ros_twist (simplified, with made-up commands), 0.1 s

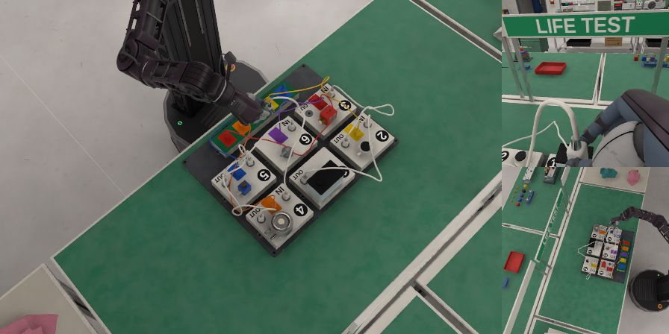R 570 -360 361, 23 64 -73, 94 -34 0, 4, tips 13 28 104, 13 50 105, 5 38 53, -9 36 47, -19 35 43. Base. Camera 1010 -919 1486, -30 32 -90, 80 60 -5

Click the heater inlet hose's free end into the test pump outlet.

twist: {linear: {x: -0.002, y: -0.004, z: 0.000}, angular: {x: 0.00, y: 0.00, z: 0.00}}
gripper: {position: 0.000}
thumb: {thumb_x: 0.000, thumb_y: 0.000, thumb_z: 0.000}
index: {index_x: 0.000, index_y: 0.000, index_z: 0.000}
middle: {middle_x: 0.000, middle_y: 0.000, middle_z: 0.000}
ring: {ring_x: 0.000, ring_y: 0.000, ring_z: 0.000}
little: {little_x: 0.000, little_y: 0.000, little_z: 0.000}
cmd_vel: {linear: {x: 0.072, y: 0.262}, angular: {z: -0.21}}
